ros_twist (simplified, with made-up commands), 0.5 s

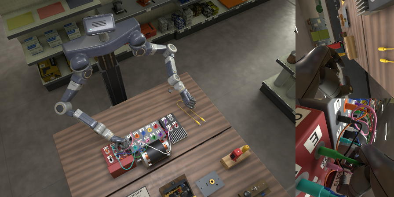R 610 -193 95, 85 -16 -50, 18 98 0, 13, tips 17 27 106, 17 68 108, 7 43 70, -10 40 62, -21 39 58. L 556 414 176, 46 70 -55, -84 55 0, 11, tips 17 -28 106, 18 -65 107, 6 -43 74, -10 -40 66, -22 -39 60. Base. Camera 1184 -221 1587, -50 21 -84, 46 88 -5

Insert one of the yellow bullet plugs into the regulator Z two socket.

right_twist: {linear: {x: -0.049, y: 0.002, z: 0.107}, angular: {x: 0.00, y: 0.00, z: -0.12}}
right_gripper: {position: 0.015}
right_thumb: {thumb_x: 0.000, thumb_y: 0.004, thumb_z: -0.001}
right_index: {index_x: 0.002, index_y: -0.003, index_z: 0.001}
right_middle: {middle_x: -0.002, middle_y: 0.000, middle_z: 0.009}
right_ring: {ring_x: 0.000, ring_y: -0.001, ring_z: 0.005}
right_little: {little_x: 0.000, little_y: 0.000, little_z: 0.000}
left_twist: {linear: {x: 0.017, y: -0.005, z: -0.051}, angular: {x: -0.48, y: 0.17, z: 0.81}}
left_gripper: {position: 0.011}
left_thumb: {thumb_x: 0.000, thumb_y: 0.000, thumb_z: 0.000}
left_index: {index_x: 0.000, index_y: 0.000, index_z: 0.000}
left_middle: {middle_x: 0.000, middle_y: 0.000, middle_z: 0.000}
left_ring: {ring_x: 0.000, ring_y: 0.000, ring_z: 0.000}
left_little: {little_x: 0.000, little_y: 0.000, little_z: 0.000}
cmd_vel: {linear: {x: 0.000, y: 0.000}, angular: {z: 0.000}}
